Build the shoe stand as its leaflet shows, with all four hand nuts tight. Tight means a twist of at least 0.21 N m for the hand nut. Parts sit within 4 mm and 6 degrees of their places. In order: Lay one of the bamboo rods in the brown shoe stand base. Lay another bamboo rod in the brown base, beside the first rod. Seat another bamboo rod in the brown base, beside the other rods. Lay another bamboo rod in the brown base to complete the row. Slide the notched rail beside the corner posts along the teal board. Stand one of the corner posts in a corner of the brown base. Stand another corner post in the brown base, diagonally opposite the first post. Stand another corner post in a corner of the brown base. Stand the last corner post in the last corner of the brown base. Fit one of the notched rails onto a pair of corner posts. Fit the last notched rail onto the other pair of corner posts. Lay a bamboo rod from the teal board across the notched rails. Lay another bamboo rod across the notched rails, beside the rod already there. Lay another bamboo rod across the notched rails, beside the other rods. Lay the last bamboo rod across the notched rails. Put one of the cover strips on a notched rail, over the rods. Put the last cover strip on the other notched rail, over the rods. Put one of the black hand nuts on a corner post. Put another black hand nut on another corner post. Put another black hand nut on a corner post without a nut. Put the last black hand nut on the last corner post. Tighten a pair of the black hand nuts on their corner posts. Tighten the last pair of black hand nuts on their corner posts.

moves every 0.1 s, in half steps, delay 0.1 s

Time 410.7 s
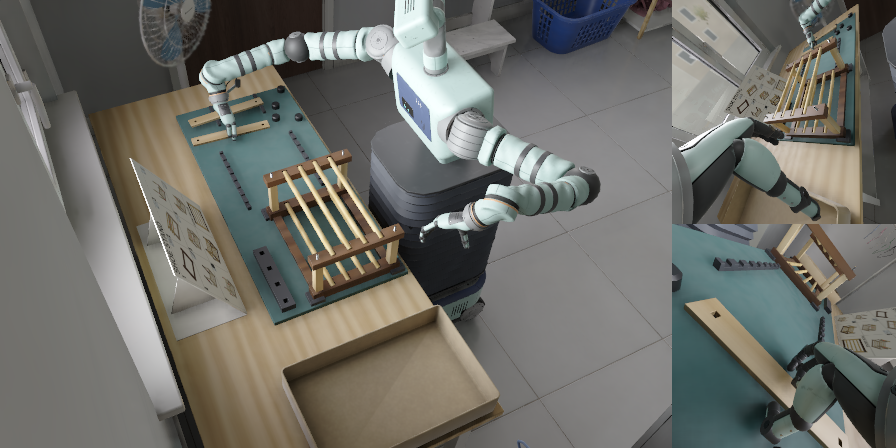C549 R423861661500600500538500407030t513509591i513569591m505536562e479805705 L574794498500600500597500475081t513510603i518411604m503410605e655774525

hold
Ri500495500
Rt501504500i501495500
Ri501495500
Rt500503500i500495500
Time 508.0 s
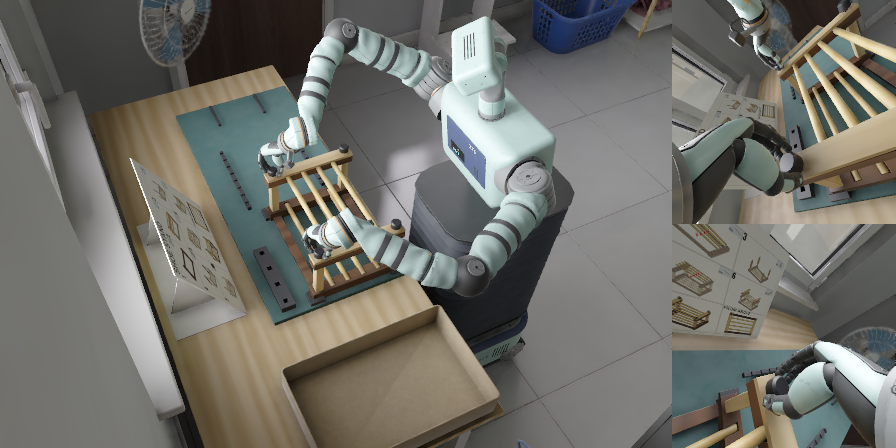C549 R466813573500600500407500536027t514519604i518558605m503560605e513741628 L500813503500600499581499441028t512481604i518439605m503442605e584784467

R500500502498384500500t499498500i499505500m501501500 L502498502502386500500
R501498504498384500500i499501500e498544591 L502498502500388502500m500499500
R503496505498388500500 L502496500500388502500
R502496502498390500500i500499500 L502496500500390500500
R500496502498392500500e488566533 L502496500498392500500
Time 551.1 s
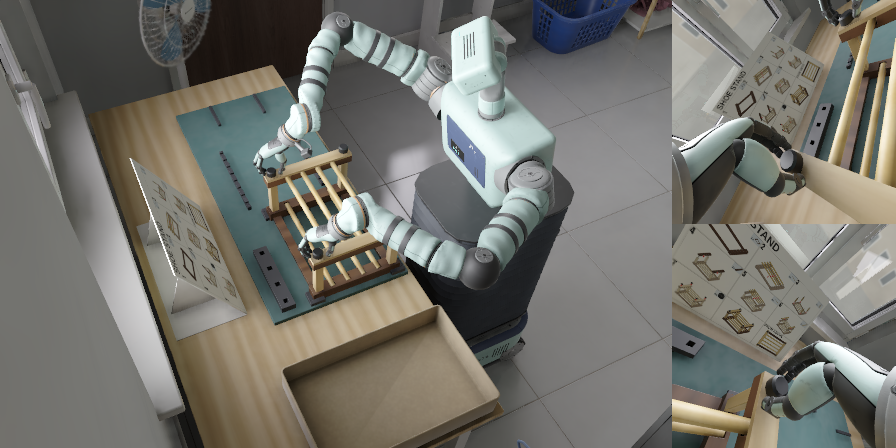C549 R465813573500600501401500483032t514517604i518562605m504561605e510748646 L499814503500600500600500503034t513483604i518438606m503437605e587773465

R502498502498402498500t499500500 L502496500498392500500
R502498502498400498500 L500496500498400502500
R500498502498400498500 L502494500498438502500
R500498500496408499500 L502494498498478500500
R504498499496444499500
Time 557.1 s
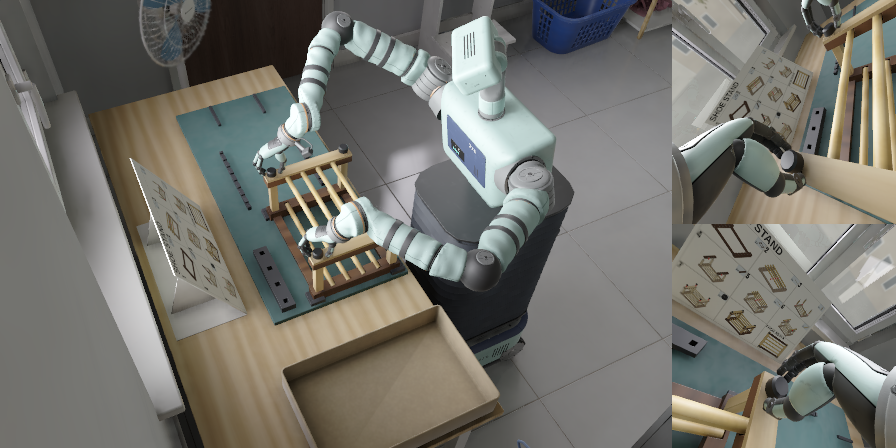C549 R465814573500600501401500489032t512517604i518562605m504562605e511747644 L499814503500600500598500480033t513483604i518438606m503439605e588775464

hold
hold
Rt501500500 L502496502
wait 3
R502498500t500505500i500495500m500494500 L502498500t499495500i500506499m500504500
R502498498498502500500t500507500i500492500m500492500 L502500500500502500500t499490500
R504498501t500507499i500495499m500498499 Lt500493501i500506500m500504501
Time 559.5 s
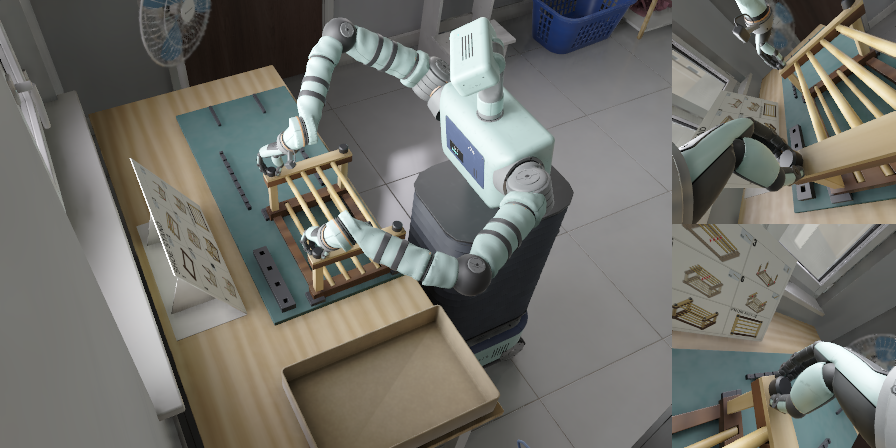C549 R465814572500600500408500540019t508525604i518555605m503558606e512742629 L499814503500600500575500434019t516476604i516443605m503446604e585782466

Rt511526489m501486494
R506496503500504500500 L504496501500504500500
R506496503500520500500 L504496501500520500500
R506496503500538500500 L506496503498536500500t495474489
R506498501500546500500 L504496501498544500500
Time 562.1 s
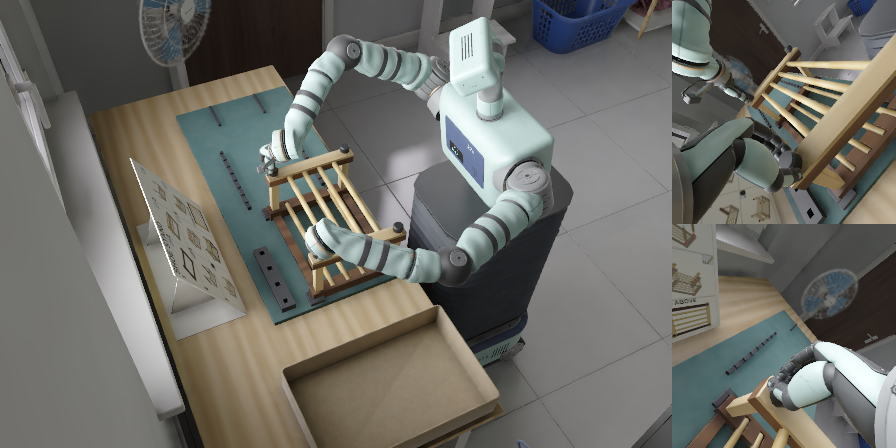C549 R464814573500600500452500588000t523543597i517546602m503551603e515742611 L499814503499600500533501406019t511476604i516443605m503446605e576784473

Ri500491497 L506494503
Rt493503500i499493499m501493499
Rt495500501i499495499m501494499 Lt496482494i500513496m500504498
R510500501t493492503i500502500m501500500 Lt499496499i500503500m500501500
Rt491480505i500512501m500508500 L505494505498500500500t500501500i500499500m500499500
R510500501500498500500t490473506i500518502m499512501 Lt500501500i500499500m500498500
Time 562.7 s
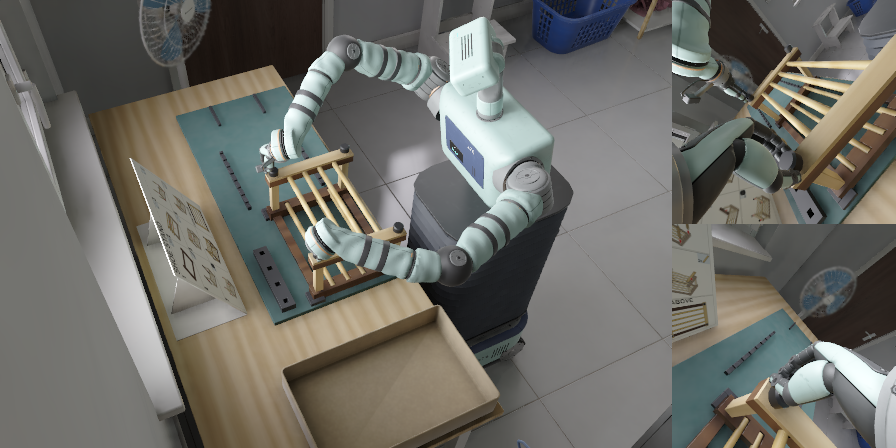C549 R464814573500600500452500588000t523542599i517546604m504551605e515742611 L499814503499600500533501406020t511477605i516443605m503446605e576784474

Rt489470506m499512501 L504494503t500501500i500498500m500498500
R510500501500498500500t488470504 L504494503t500501500i500497500m500497500
Rt486469503 L506494503500498502500t500505499i500493500m500493500
Rt484467502 Lt501505499i501494500m500493500
Rt483466501 Lt502503499i501497500m500494500
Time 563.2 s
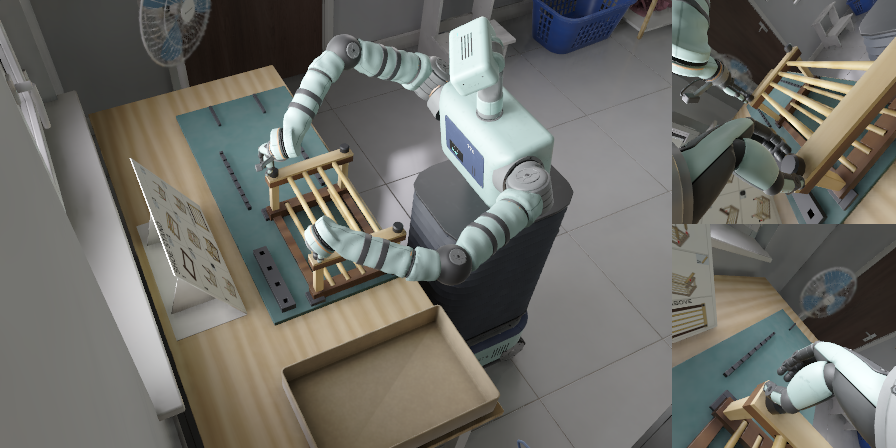C549 R463814574499600500452500588022t523529601i517564605m503564606e515742611 L499814504499600499533500406031t511484605i516439605m503442605e576784473

R515502492500496498500t481465499 Lt503501499i501499500
Rt479464498
Rt488488498 Lt501499500
R504496501t503512502
Rt508519503 Lt499499501
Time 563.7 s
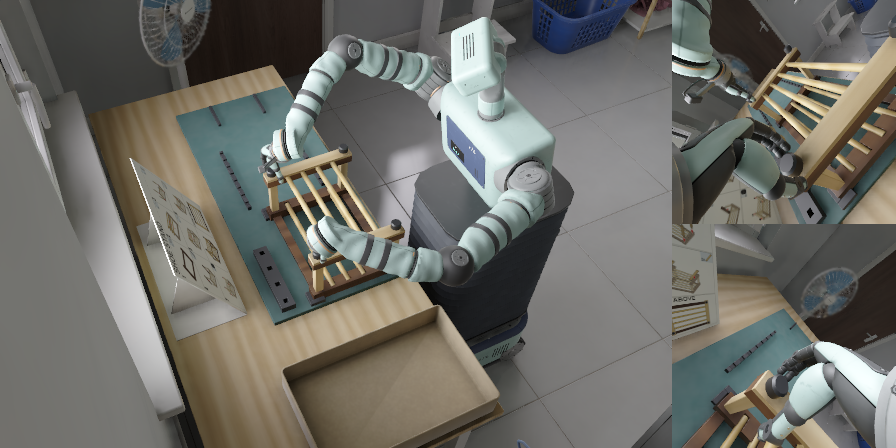C549 R465814573500600500451500587057t504494602i517564605m503564606e515742611 L500814503499600500534500406038t513487604i518436605m503436605e576784473

Rt508516502
hold
R501496504 L502496502t500499500
R499496506 L502496502
hold
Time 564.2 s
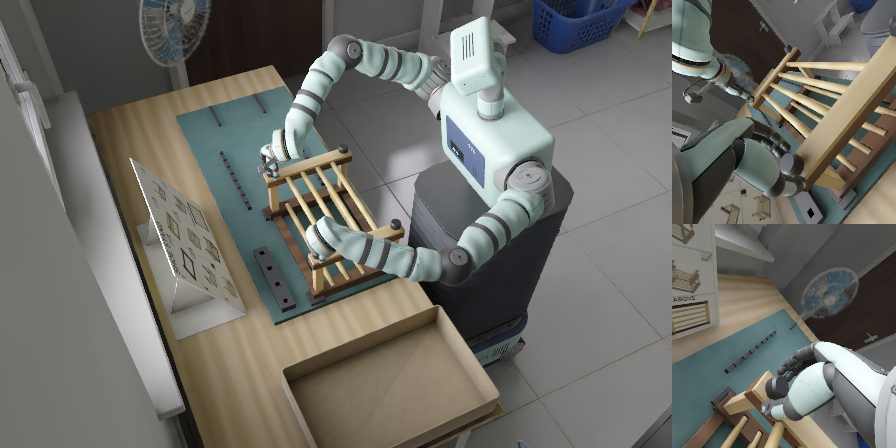C549 R465814573500600500451500587037t513514605i517564605m503564606e515742612 L499814504499600500534500406037t513486605i518436605m503436605e576784474

hold
L502498502
hold
R504496501500484502500t500502500i500498500m500499500 L504498503500498500500t500498500i500501500
R504498501500450502500t500507499i500495499m500497499 L504498503500496500500t500492499i500505500m500502500
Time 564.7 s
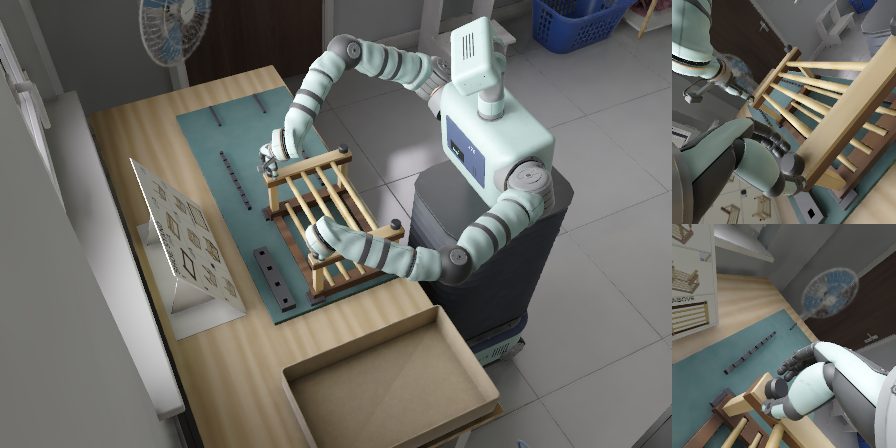C549 R464814573500600500447500585036t513515605i517563605m503564606e515742613 L499814504499600500534500406037t513485605i518436605m503436605e576784474

R504498503500426500500t500502500i500498500m500499500 L504496501500494500500t500498500i500501500m500501500
R504496503498418498500i500501500m500499500 L502496502
R502496500498432500500t500498500 Lt500503500
R502498502500464502500
R502498500500490500500
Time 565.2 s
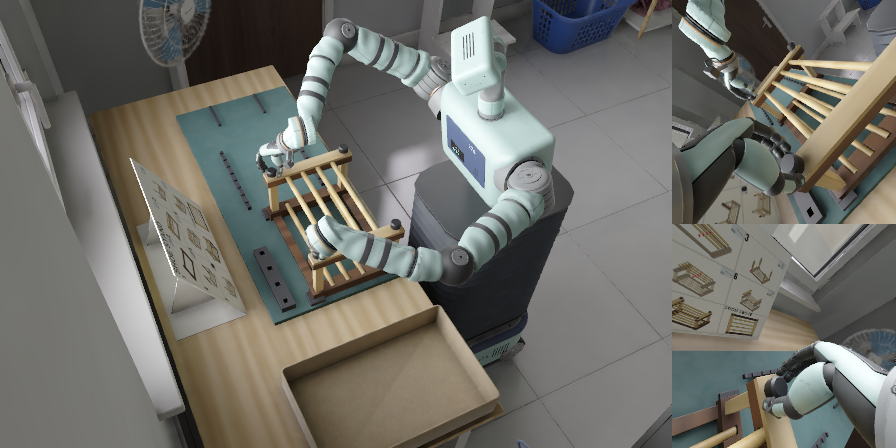C549 R465814573500600500409500541033t513517605i517562605m503563605e512742628 L499814504499600500537500407033t513483604i518437605m503437605e576784473

hold
hold
hold
hold
hold
hold
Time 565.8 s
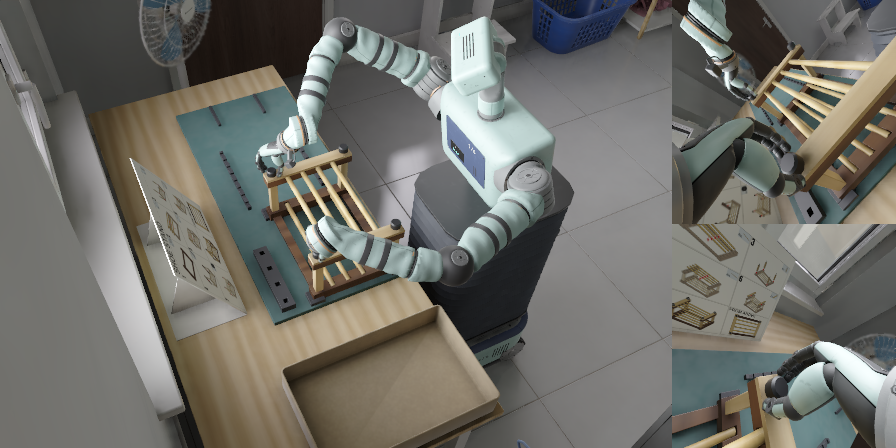C549 R465814573500600500408500540033t513516605i517563605m503563605e512742629 L499814504499600500537500407034t513484604i518437605m503437605e576784473

R504498501 L504496499
L506496499
hold
hold
hold
R502496500500502500500t500505500i500495500m500495500
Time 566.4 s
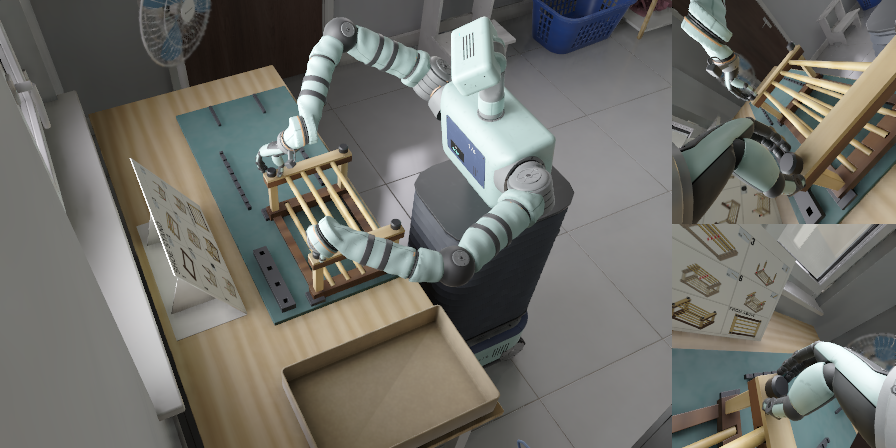C549 R465814573500600500408500540033t513516605i517563605m503563605e512742629 L499814504499600500537500407034t513484604i518437605m503437605e576784473

Ri500490500
R504498501500502500500t500505500i500495500m500495500
Rt500505500i500494500m500495500
R504498501500502500500t500499500i500500499m500495500
Rt500505498i500494498m500498499
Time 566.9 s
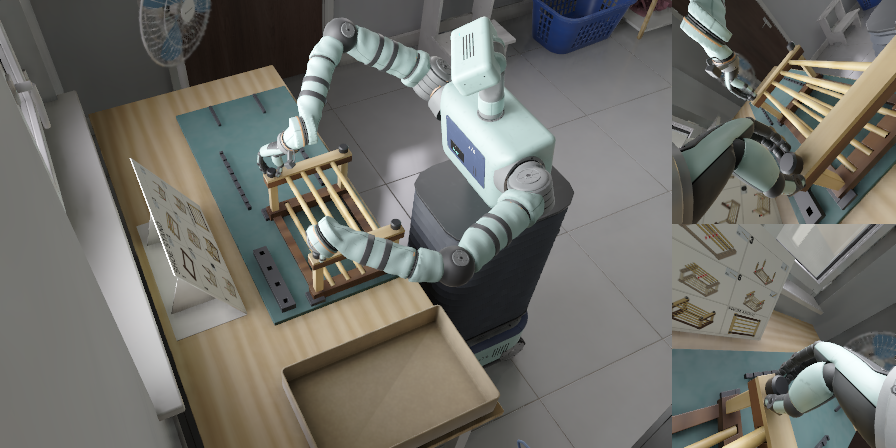C549 R465814573500600500409500542023t513521605i518557606m503557606e512742629 L499814504499600500537500407034t513484604i518437605m503437605e576784473

R504498503500502500500t501517495i500487496m500496498
R504496503500504500500t503528490i499481494m501493497
R504496501500518500500t503528489i499480493m501492496
R502496500500532500500t503528489i499479492m501491496
R502496500500538500500
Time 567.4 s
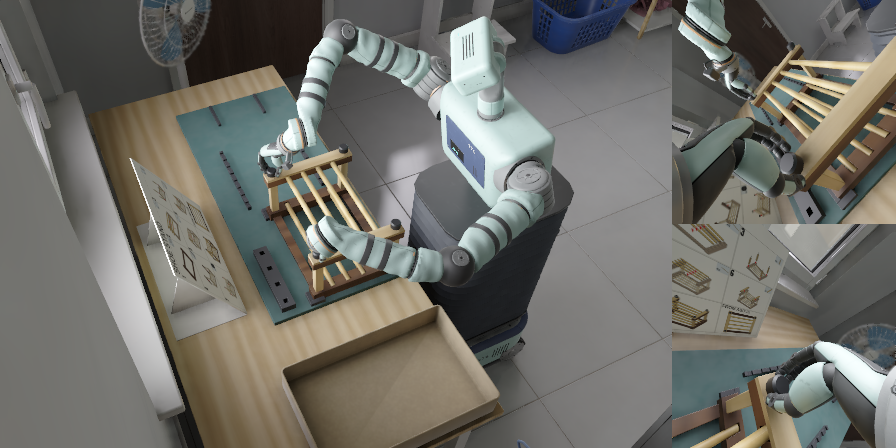C549 R465814573501600500416501554020t511523604i519556605m504556605e513741625 L499814504499600500537500407034t513484604i518437605m503437605e577784473

R504496501500540502500
R504496503500540502500t507527489i497481493
R504496501500536500500
R504496501500522500500t511527489m499489496
R506496503500508500500
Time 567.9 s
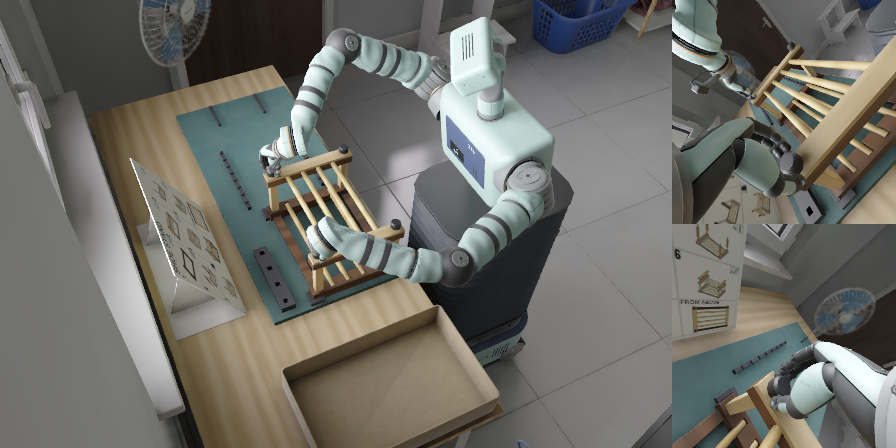C549 R465814573500600499436500577019t506524603i518554605m504557605e514741617 L499814503499600500537500407034t513484604i518437605m503437605e577784473

Rt513527489 L504496503
hold
hold
Rt512527489
hold
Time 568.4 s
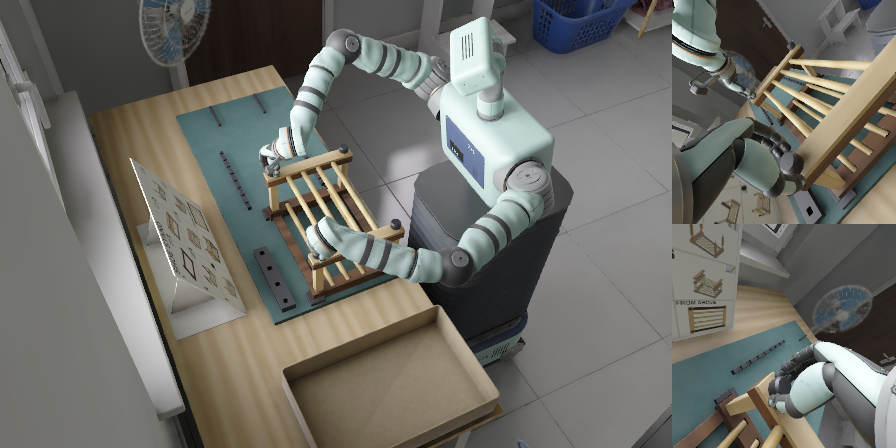C549 R465814573500600500437500577019t509524604i517554605m503557605e515741616 L499814504499600500537500407034t513484604i518437605m503437605e577784473

Rt509521492i500486495m501491497 Lt500503500i500497500m500497500
Rt503508498i500495499m500497499
R506496503t499500500i500501500m500501500 L504494503i500498500
R506494503t500499500i499502500m499501500
R503492505t500498500i499502500m500502500 L504492501
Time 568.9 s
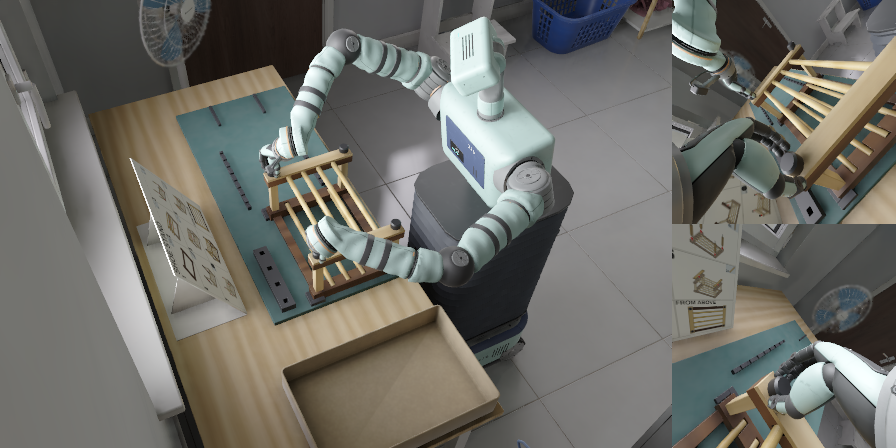C549 R465814573500600500437500578022t508522604i519556605m503558605e515741616 L499814504499600500537500407039t512486604i518435605m503434605e576784473

R503480505t500498500i499501500m500502500 L504480501
R502466502t501494500i499505500m500505500 L504466503e493476507
R502448500t503490500i499509500m500507500 L504448503
R502432500t503493500i500508500m500505500 L502432500
R502422502t503496500i500504500 L502422500
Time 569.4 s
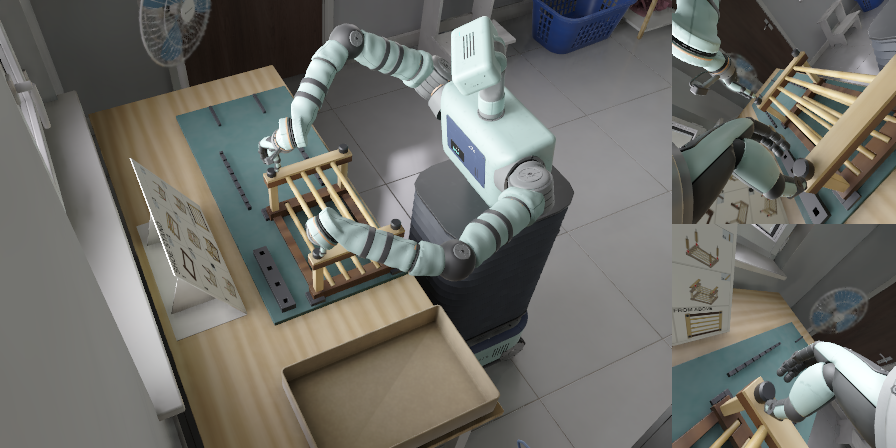C549 R465805573500600499437500578037t510514604i517563606m503564605e516738617 L499805504499600500537500407040t512487604i518435605m503434605e576779473

R502418502t502500500 L502420502
R502432502 L502434502
R502454502 L504454503
R502476500 L504474503
R502490500
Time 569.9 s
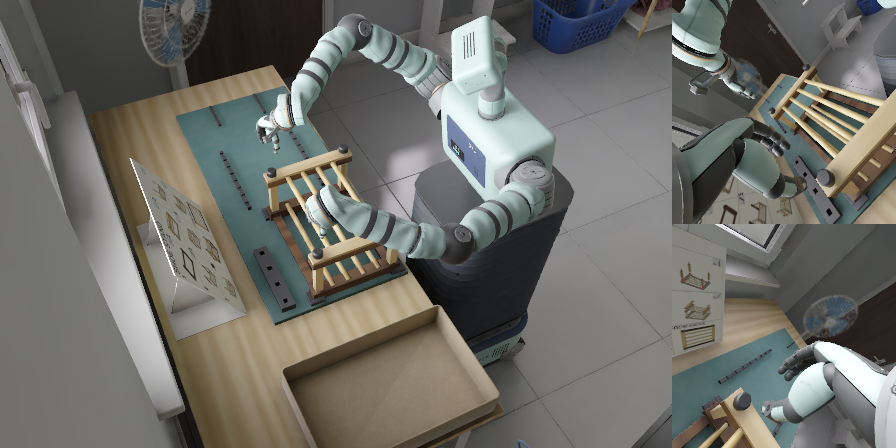C549 R465789573500600499437500578040t513513604i517566606m503566605e521732618 L499789504499600500537500407040t512487604i518435605m503434605e574769477

hold
hold
B499500500
B491501499
B478502499
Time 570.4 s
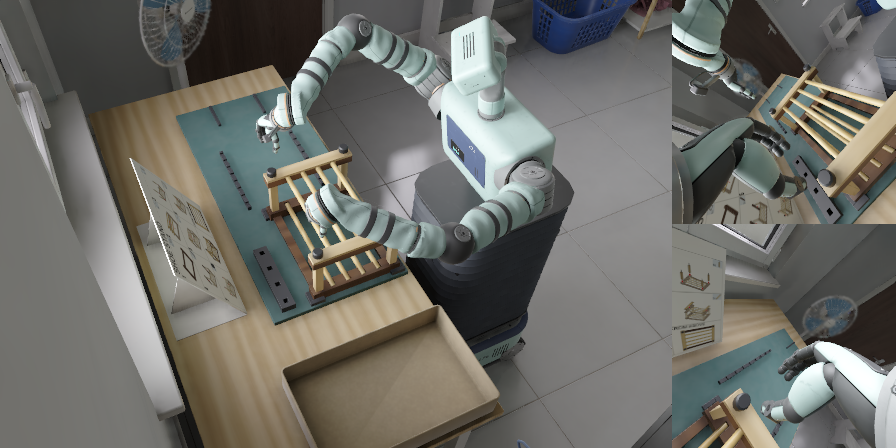C549 R465789573500600500437500578040t513513604i517566606m503566605e521731618 L499789504499600500537500407040t512487604i518435605m503434605e574768477

B470502499
L517488506 B472502499
B484501499
hold
hold
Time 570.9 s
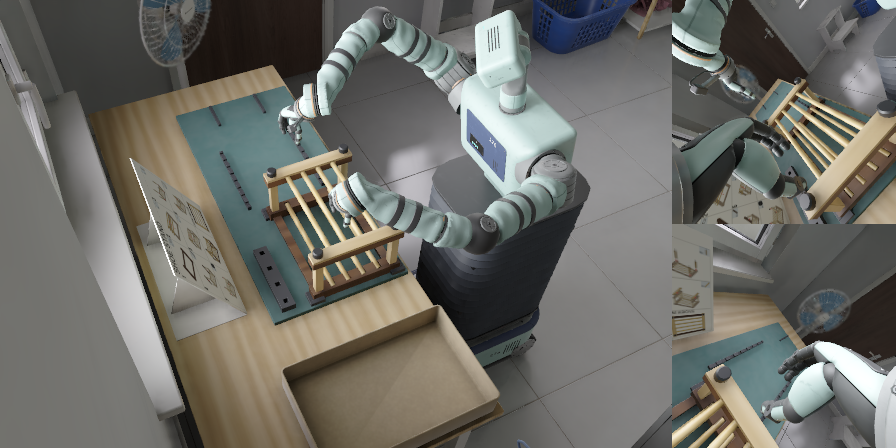C549 R479786579499600499437500578040t513513604i517566606m503566605e532731622 L513786510498600499536500407040t512487604i518435605m503434605e585768482

hold
L506492503500500500500
hold
hold
L504498501
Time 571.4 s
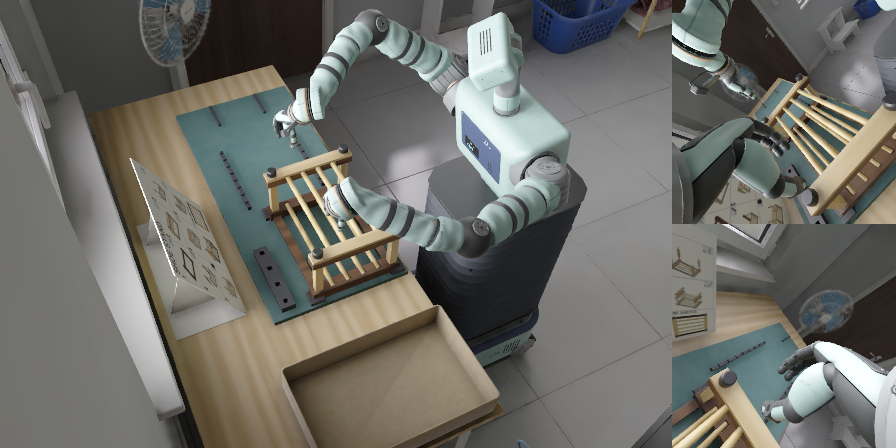C549 R477788578500600500437500578040t513513604i517566606m503566605e532731623 L510788509499600500536500407040t512487604i518435605m503434605e585768481

hold
hold
hold
L506494503500498500500
L504492503498490500500
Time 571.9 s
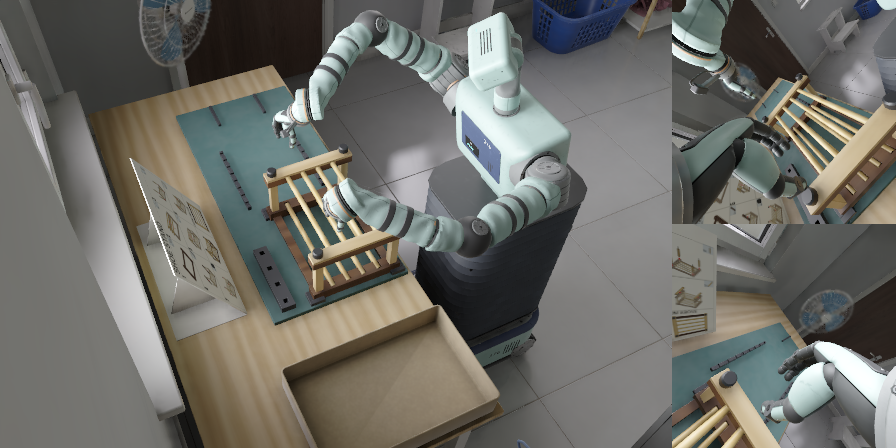C549 R476789578500600500437500578040t513513604i517566606m503566605e532731622 L510789508500600500537500407040t512487604i518435605m503434605e585768482

L494492499494476497500
L484490496494462497500
L477488493494450499500
L469484490494440503500e508472499
L463476487496430512500e513466496
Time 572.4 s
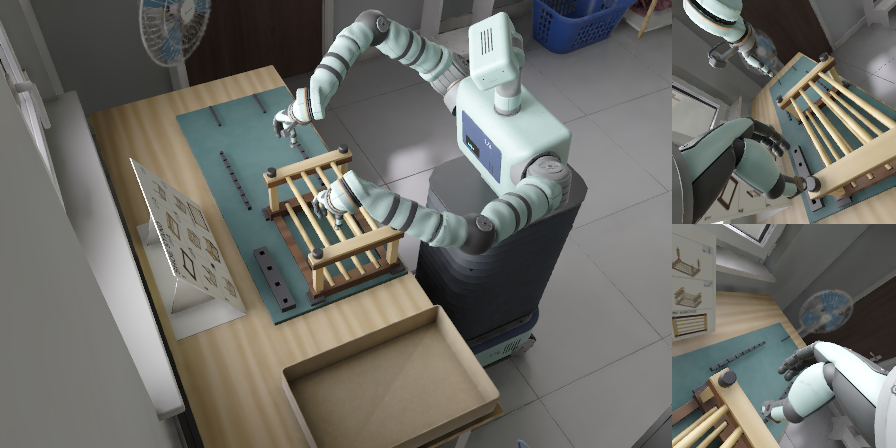C549 R476789578500600500437500578040t513513604i517566606m503566605e532731622 L505787507503600496565495424040t512487604i518435605m503434605e586766481

L458466482499424520500e515466496
L452456479506424531500e519466494
L448446479514426542500e523460493
L452436483523436554500e529458492
L460422495530452563500e536462489
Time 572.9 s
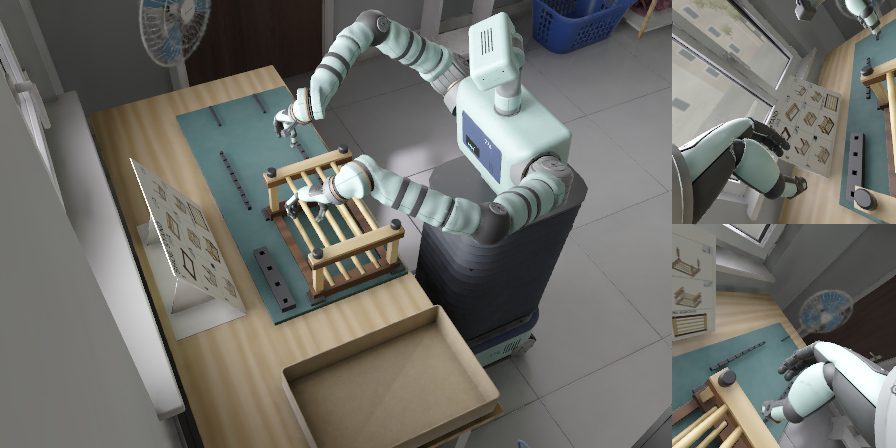C549 R476788578500600500437500578040t513513604i517566606m503566605e532732622 L491776501479598498597520484040t512487604i518435605m503434605e591755480

L476416513538472566500e538464489
L497416534538498562500e538464491
L519424557527524554500e537466493
L536438578508542545500e531472496
L554460592489554533500e527478498
